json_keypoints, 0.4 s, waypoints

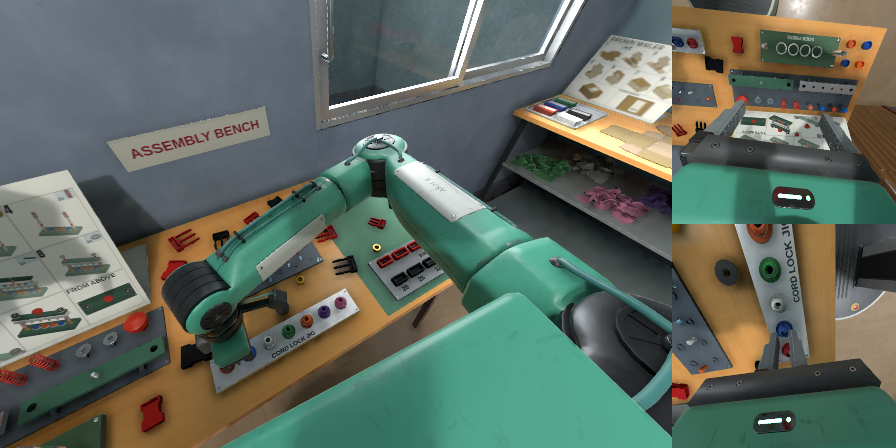R 342 63 50, -1 0 -100, -100 -6 1, 15. L 386 401 286, -1 0 -100, 0 100 0, 110. Base. Camera 126 -31 570, 61 -29 -74, -42 -91 0
{"right": {"points": [342.3, 63.2, 170.5, 359.0, 63.7, 50.4, 324.2, 61.6, 50.6]}, "left": {"points": [386.9, 401.9, 405.9, 386.0, 466.5, 285.7, 385.9, 336.5, 286.1]}, "base": [0.0, 0.0, 0.000]}

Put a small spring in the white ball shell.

{"right": {"points": [491.8, 34.7, 172.6, 508.6, 35.2, 52.5, 473.8, 33.1, 52.7]}, "left": {"points": [387.0, 401.8, 405.8, 386.0, 466.5, 285.7, 385.9, 336.5, 286.0]}}
